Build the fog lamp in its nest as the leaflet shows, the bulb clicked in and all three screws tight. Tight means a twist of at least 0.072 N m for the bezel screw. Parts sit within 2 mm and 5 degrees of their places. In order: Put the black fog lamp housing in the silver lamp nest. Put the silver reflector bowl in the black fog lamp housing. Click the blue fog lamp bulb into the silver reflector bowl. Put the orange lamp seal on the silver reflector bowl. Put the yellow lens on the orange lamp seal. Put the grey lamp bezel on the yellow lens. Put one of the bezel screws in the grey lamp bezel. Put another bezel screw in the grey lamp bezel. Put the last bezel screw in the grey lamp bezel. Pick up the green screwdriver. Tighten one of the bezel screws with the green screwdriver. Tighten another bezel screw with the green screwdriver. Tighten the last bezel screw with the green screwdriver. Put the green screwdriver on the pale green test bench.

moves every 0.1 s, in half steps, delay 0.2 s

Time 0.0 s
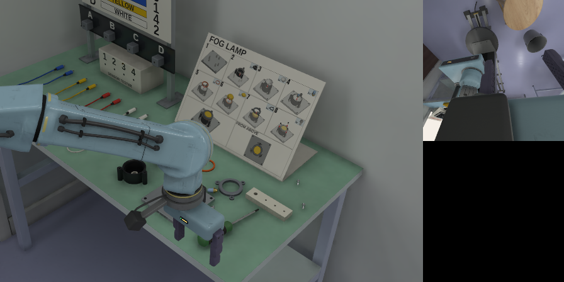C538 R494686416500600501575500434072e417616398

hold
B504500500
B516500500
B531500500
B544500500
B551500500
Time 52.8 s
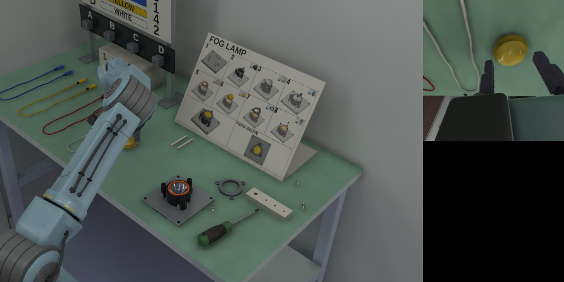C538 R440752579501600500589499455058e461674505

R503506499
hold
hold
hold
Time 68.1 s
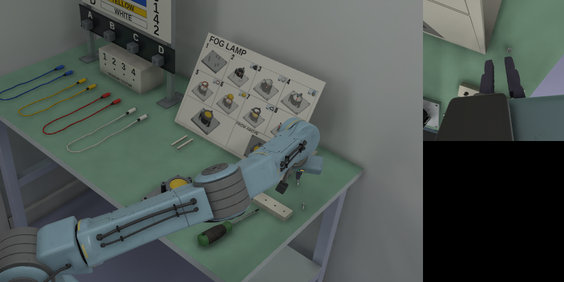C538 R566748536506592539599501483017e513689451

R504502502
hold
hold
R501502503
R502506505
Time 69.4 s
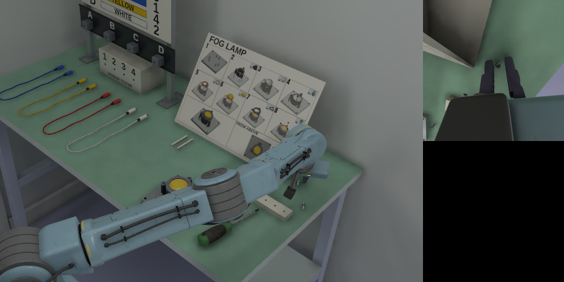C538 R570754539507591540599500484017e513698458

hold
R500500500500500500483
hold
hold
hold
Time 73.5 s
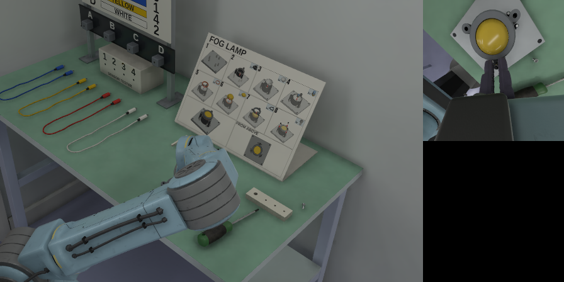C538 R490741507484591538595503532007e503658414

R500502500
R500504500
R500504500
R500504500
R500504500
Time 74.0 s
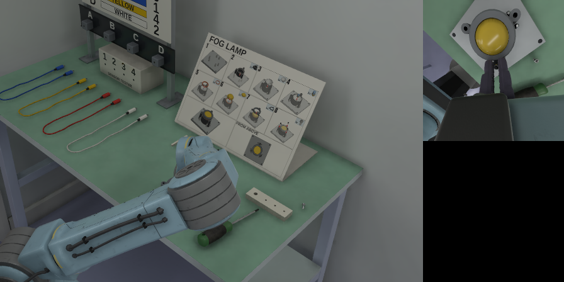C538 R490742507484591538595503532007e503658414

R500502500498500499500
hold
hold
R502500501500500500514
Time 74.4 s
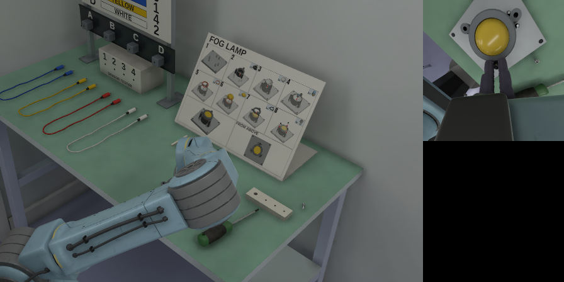C538 R490742507484591537595503532007e503658415

R500500500500500500509
hold
hold
hold
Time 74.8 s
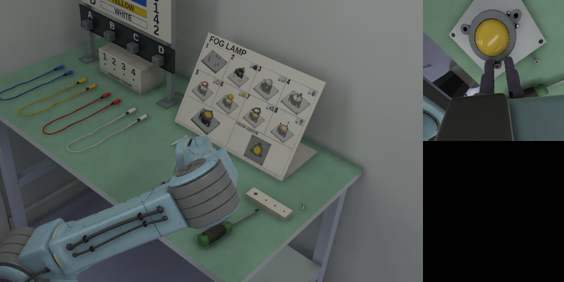C538 R490742507484592537595503532017e503658415

hold
R498498499
R498494499
R500488500500502500500
R508482502495508502500
R519480503488518503500
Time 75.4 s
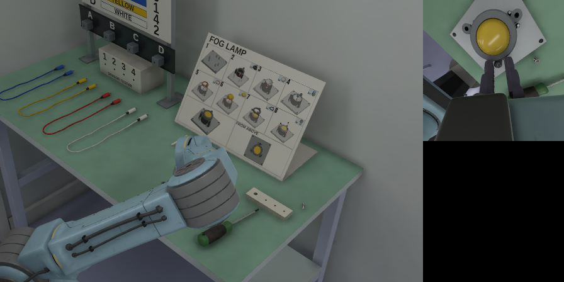C538 R490741506484592537595503532017e503657415

R531488504479534503500
R542500505470548503500e482474551
R550518507466556501500
R555532507465558499500
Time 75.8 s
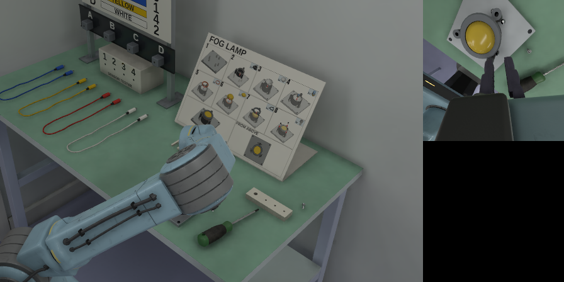C538 R495738507489595528599508512017e500653418

R550540507469556496500
R542542505474548494500
R530534503480534495500
R519522503488522497500
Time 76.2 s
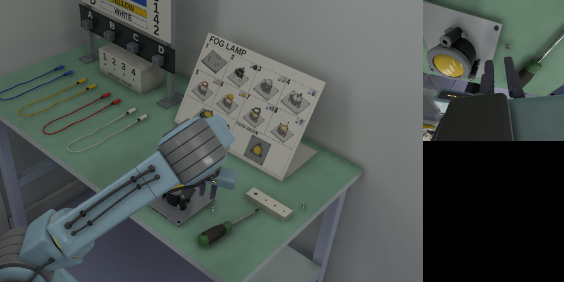C538 R506745508498600508595505468017e497651434

R509510500495510497500
hold
R500502500
hold
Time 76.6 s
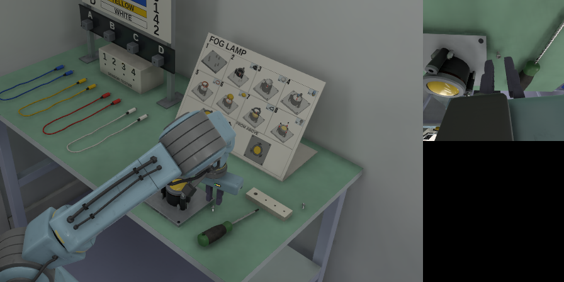C538 R510749509500600500589500455017e497653442

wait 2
R500502500
R500508500e508508497
R501514498
R501518498
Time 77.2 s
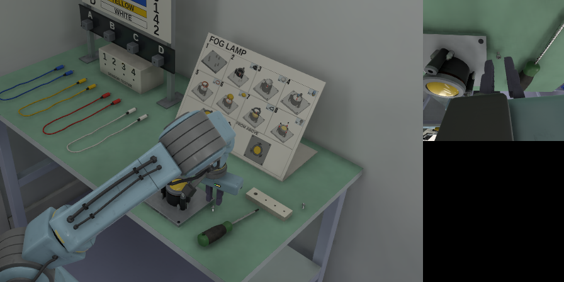C538 R510749509500600500589500455017e497653442

R501518498
R503514499
R504508497
R501504498
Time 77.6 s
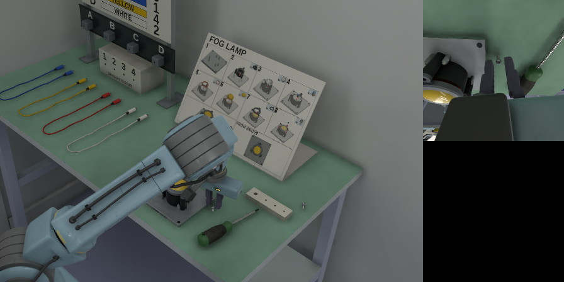C538 R510753509500600500589500455017e499656442

hold
hold
hold
R500500500500500500483
hold
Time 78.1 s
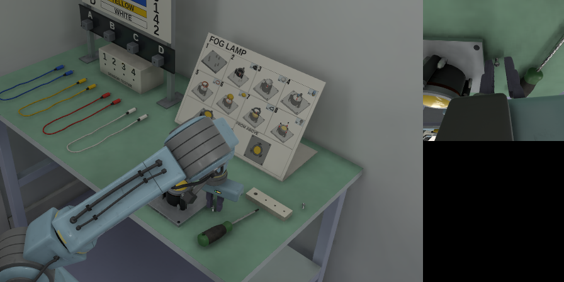C538 R510754508500600500589500455017e500656442

hold
hold
hold
hold
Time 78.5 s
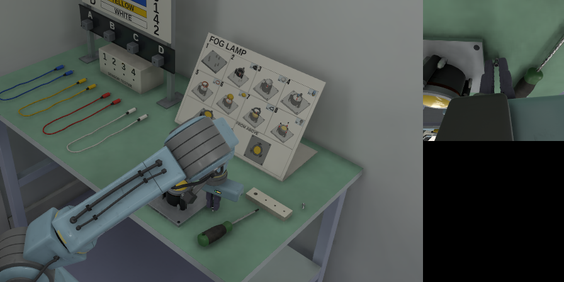C538 R510754508500600500589500455008e500656442

R500494500
R499486502
R494470508500504500500
R482450518501510503500
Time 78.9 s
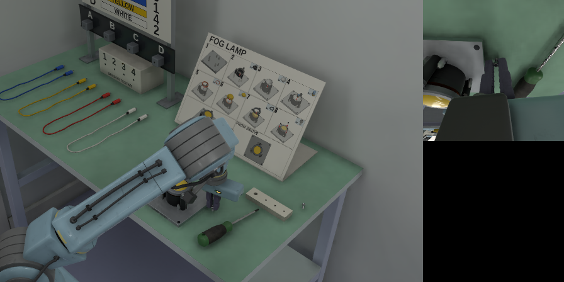C538 R510754508500600500589500455007e499656442

R465438534501516503500
R449438551503522504500e469472523
R443454557503524504500e474484530
R450476551503522504500e482494533
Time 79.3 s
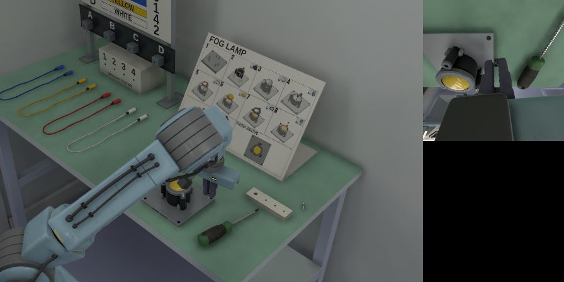C538 R506744512499600501586501449007e495650443

R465498536501516503500e490500529
R480510519501510503500
R492510507
hold
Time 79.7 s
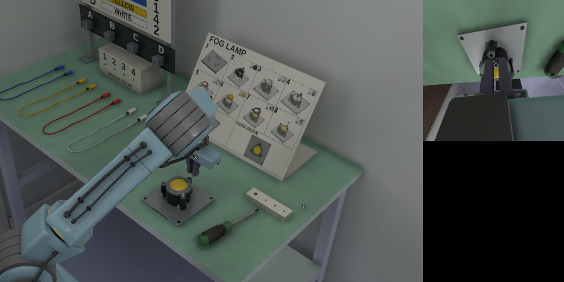C538 R496738523497600503577504436007e490648450

hold
hold
R500502500
R500504500
R500508500
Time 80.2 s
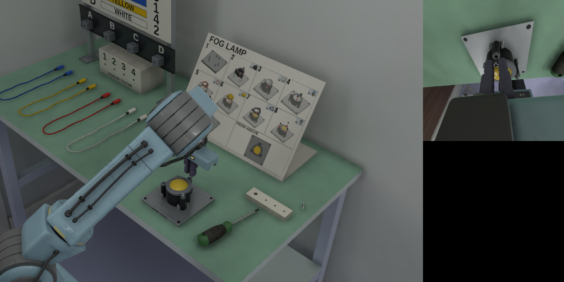C538 R495739524497600503575505434007e491649451

R500510500
R500508500502500501500
R500506500
hold
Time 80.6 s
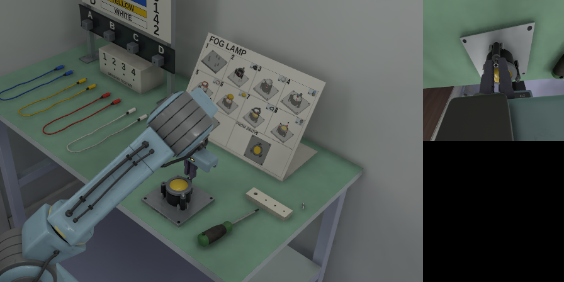C538 R495741524497600503575505435007e491650451

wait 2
R500502500
hold
R500504500
R500504500
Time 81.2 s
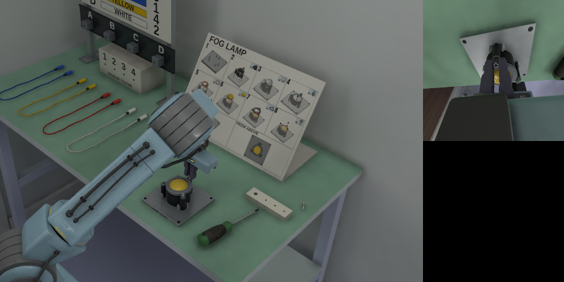C538 R495741524496600504575505435007e492650451

hold
hold
hold
R500500500500500500515
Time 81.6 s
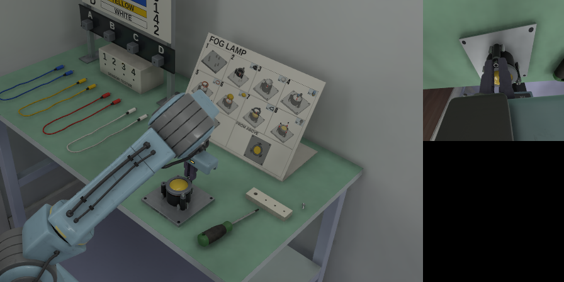C538 R495742524496600504575505435007e492650452

R500500500500500500509
hold
hold
R500500500
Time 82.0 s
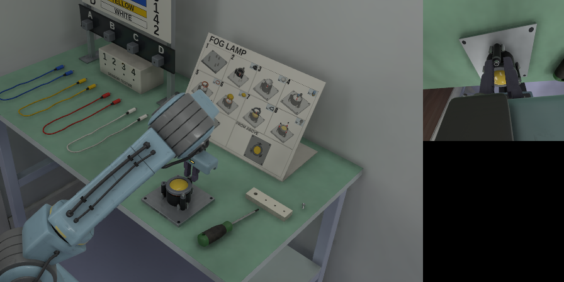C538 R495742524496600504575505435017e492650452

R499500502
R499496502
R499490502
R510486498500502500500
R527484495498504499500
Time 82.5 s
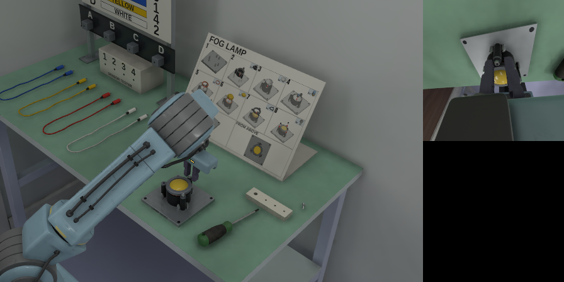C538 R494742524496600504575505435017e492650452

R550488493498506499500
R573496491498510499500
R593508488498512499500e529532490
R605516487498514499500e535542493
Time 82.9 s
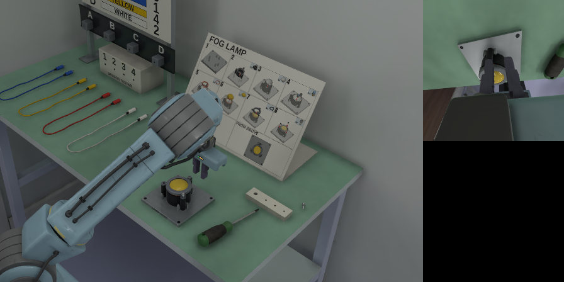C538 R502739523497600503573504432017e492650450

R607518486498514499500e532542498
R609518486499514497500e531544504
R609520486499516497500e530548508
R609520486499516497500e527552513
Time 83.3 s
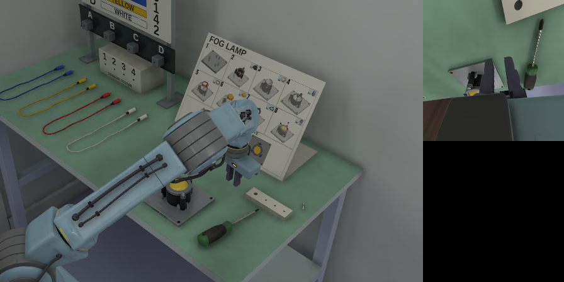C538 R525742520497600502565503424017e499658449

R609518486497514496500e526558519
R609518486496514498500
R603518486498514499500
R590516488499512497500
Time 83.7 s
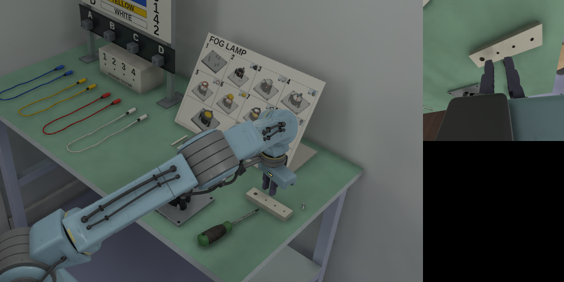C538 R550746517499600501556501417017e505670452

R571512490499510497500
R546510496499506497500
R523504498
R509502500500502500500
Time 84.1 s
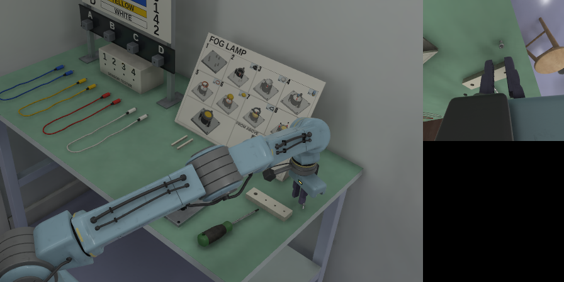C538 R568749515500600500549500413017e508685459

hold
hold
hold
R500502500
R502508501
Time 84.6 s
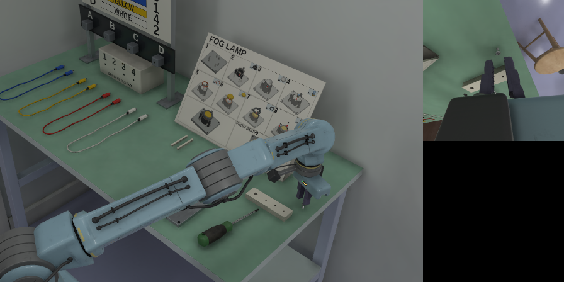C538 R570749515500600500548500412017e509688461

R504514502
R504520502
R503518499
R504512497
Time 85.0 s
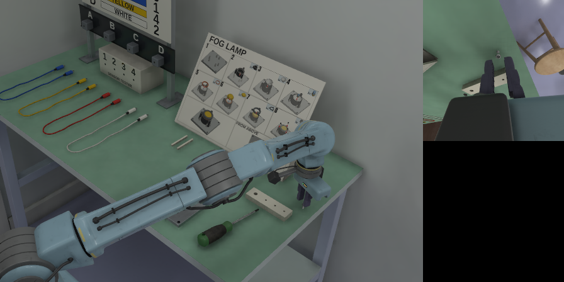C538 R570751515500600500548500412017e509690462

R504508497
hold
R501502498
hold
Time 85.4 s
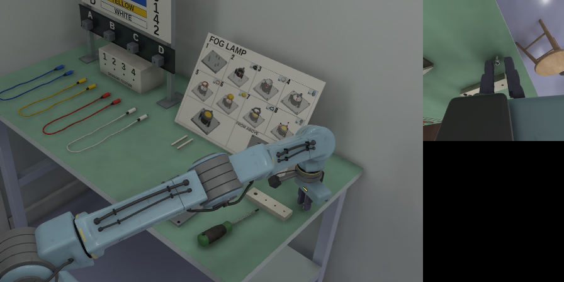C538 R571754514500600500548500412017e509692462

hold
hold
R500500500500500500483
hold
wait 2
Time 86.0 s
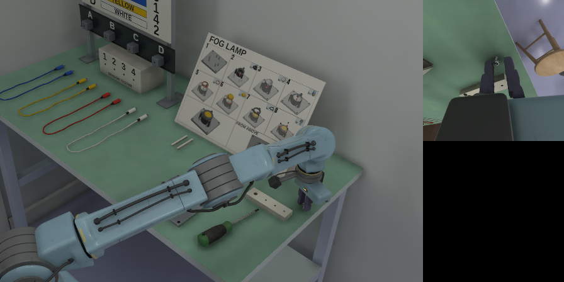C538 R571754514500600500548500412014e509692462

hold
hold
R500494500
R498486499
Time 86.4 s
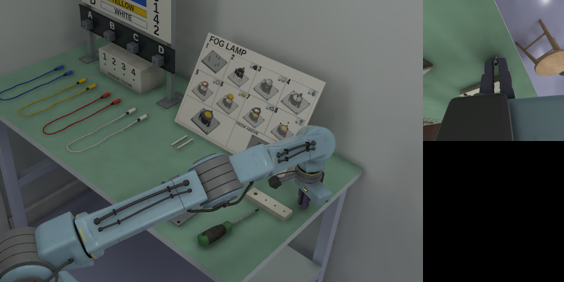C538 R571754514500600500548500412008e509692462

R487476500500502500500
R470468501500506500500
R449466504501512498500
R427470504503516499500e490422457
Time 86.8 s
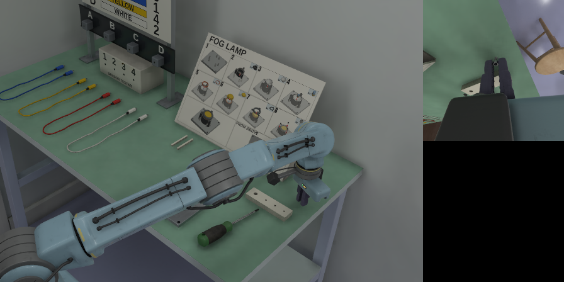C538 R569750514500600500547500412008e509689461

R411474504502518501500
R398476504502522501500
R386478506502524501500
R379478506502524501500
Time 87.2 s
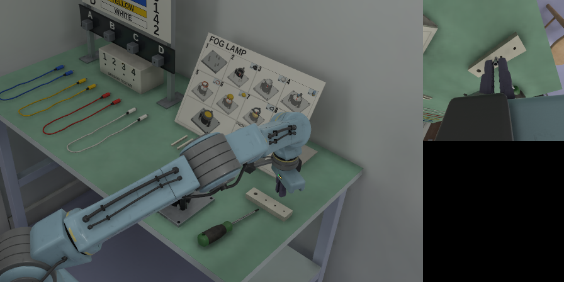C538 R552744515501600501535501406008e506672452

R375478506502526501500e457430483
R374478507501528503500
R375480506501528503500
R372480507502526501500
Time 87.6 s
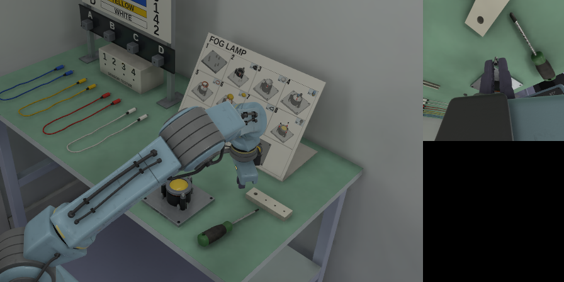C538 R525740516501600502516502401008e497655448

R375482506502526501500e445448504
R379490506501526503500
R386496506503524504500
R405504507502520501500
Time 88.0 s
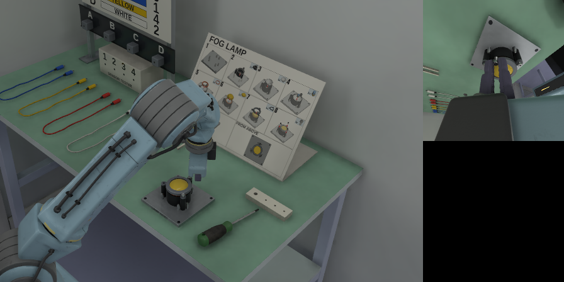C538 R497736517501600503495503400008e485642448

R433512505502514501500
R462516504501508503500
R484514501
R496508500500500500500
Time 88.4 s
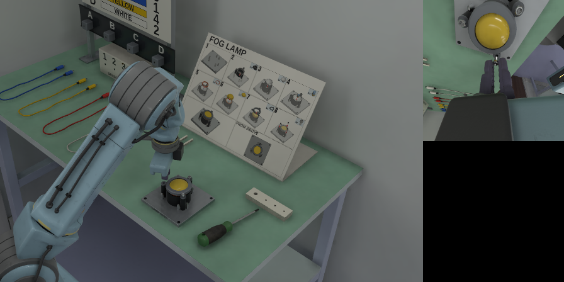C538 R479737518501600505482505402008e475635452

R497502501
hold
hold
R502502501
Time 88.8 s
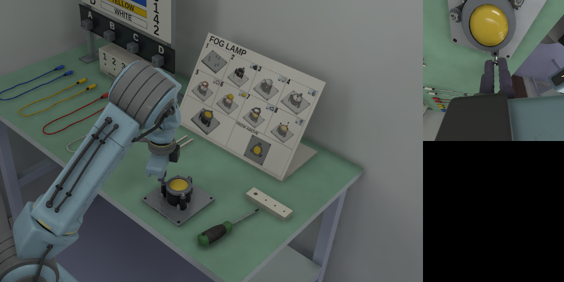C538 R478739518501600505481505402008e474636453

hold
R502506501
R502508501
R500508500
R500506500
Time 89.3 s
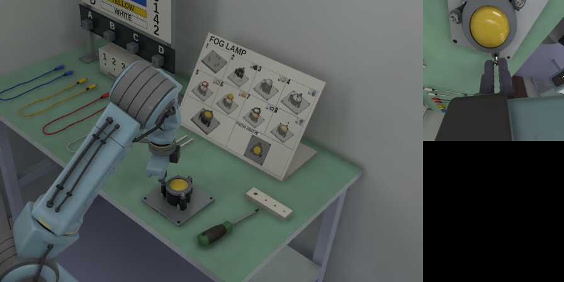C538 R478740518501600505481505402008e475636454

R499506502
hold
R500502500
hold
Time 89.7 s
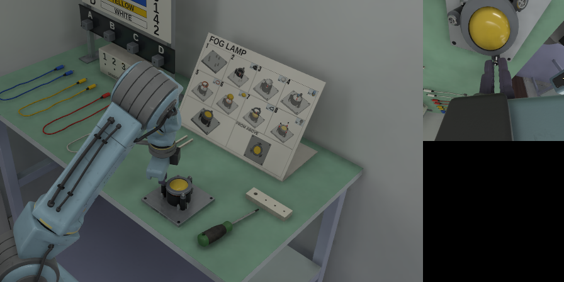C538 R478741519501600505481505402008e475637455

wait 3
R500502500
R500504500
R500506500
hold
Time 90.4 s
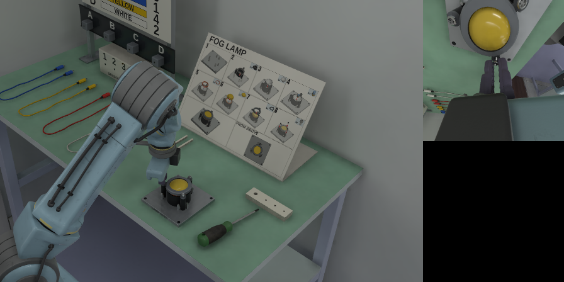C538 R478742519501600505481505402008e475637455

hold
hold
R500500500500500500538
hold
hold
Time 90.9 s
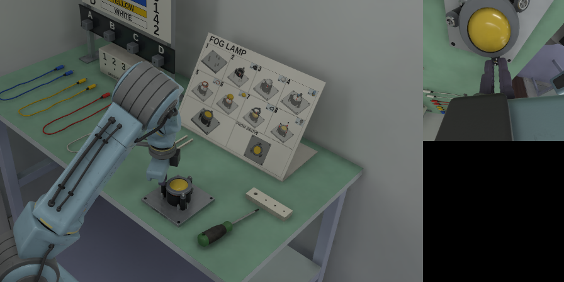C538 R478742519501600505481505402008e476637455

hold
hold
hold
R499500502
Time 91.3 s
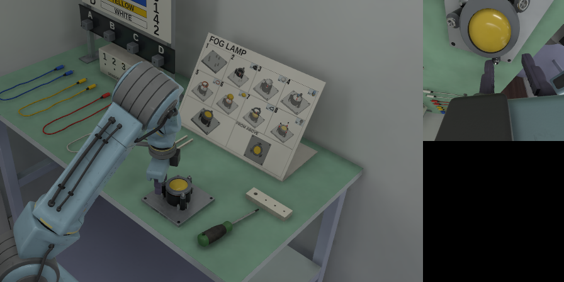C538 R478742519501600505481505402046e476637455

Re507504499
R501496503
R503490499
R507484490500492500500
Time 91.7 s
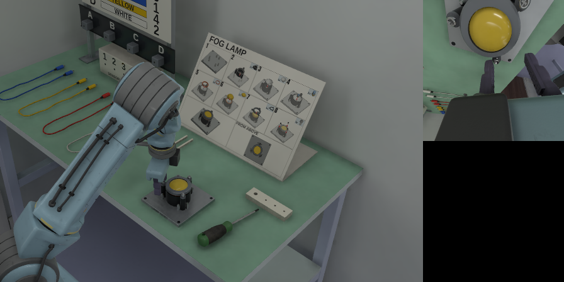C538 R478742519501600504481505402046e476638455

R521480475498480499500
R539482457498466499500
R556488436498448499500
R569500418496438498500e534506425
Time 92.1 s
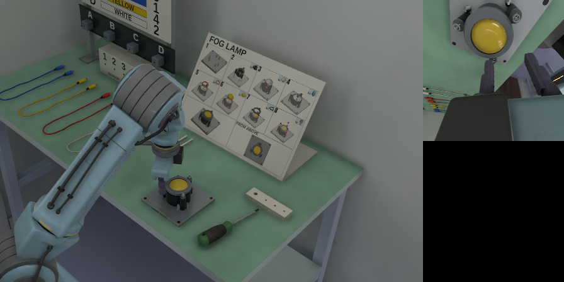C538 R481739515501600504492504400046e477636451

R573512411496432498500e540514422
R571520414496434500500e537518429
R562524423496442500500e532520440
R546520442498458499500e524516456
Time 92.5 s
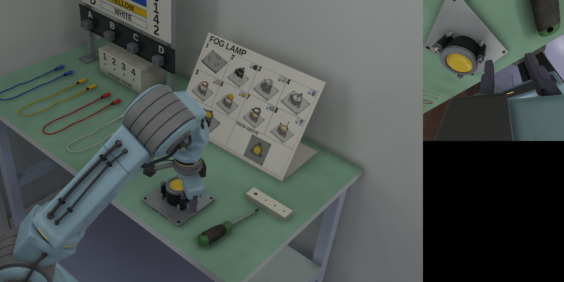C538 R496739497500600502539502408046e483637436

R529514463498472499500
R517508479498484499500
hold
hold
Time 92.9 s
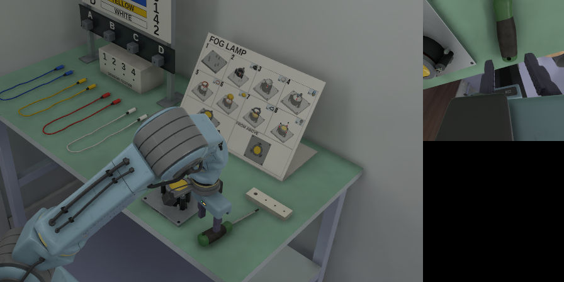C538 R505743486500600500564500423046e489640425

hold
hold
R500508500
R500518500500498500500
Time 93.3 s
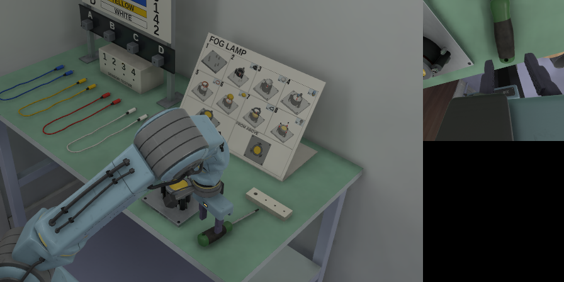C538 R506743486500600500564500423046e489641425

R500530500
R499536497500498500500
R498536499
R500532500
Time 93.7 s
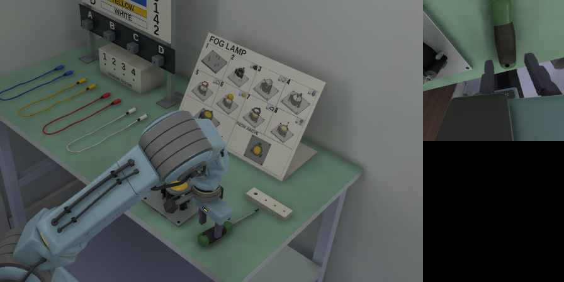C538 R506748485500600500565500424046e491643426

R504526497
R504518495
R502510496
R502504496
